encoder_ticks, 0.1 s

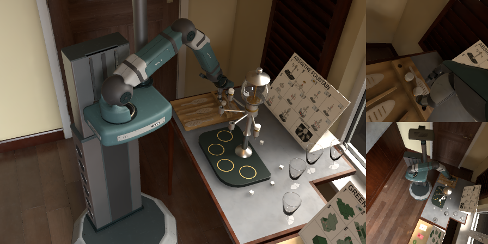R joints -97 61 90 -8 0, -37 625 81, 0 0 -100, -13 99 0, 25, tips 15 19 124, 15 74 125, 7 43 74. Torso joints 706. Base. Camera 1185 -515 1415, -60 43 -67, 56 83 4
939,2741,3072,1960,2051,25,15,19,124,15,74,125,7,43,74,706,0,0,2048

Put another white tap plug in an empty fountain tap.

939,2765,3059,1949,2051,25,15,19,124,15,74,125,7,43,74,706,0,0,2048
